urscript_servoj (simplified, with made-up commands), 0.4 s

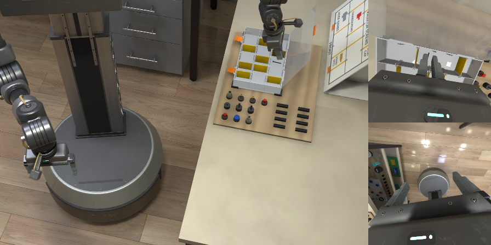R joints 25 -10 -26 86 7 -113 21, 519 -52 157, 0 0 -100, 0 -100 0, 110. L joints 15 90 -120 91 20 -17 -19, 30 723 63, 9 28 -96, 95 -30 0, 11. Torso joints 890. Base. Camera 1341 258 1554, -57 5 -82, 8 100 1
right: servoj([0.4388, -0.1690, -0.4458, 1.5075, 0.1159, -1.9764, 0.3661])
right: rq_move(0)
left: servoj([0.2598, 1.5673, -2.0870, 1.5867, 0.3513, -0.3049, -0.3236])
left: rq_move(230)
set_torso([0.890])
set_base([0.000, 0.000, 0.0000])

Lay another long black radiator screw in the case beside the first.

right: servoj([0.4394, -0.1694, -0.4457, 1.5065, 0.1159, -1.9763, 0.3661])
left: servoj([0.3646, 1.6736, -1.9153, 1.7875, 0.0529, -0.3291, -0.3528])
left: rq_move(223)
set_base([0.000, 0.000, -0.0003])
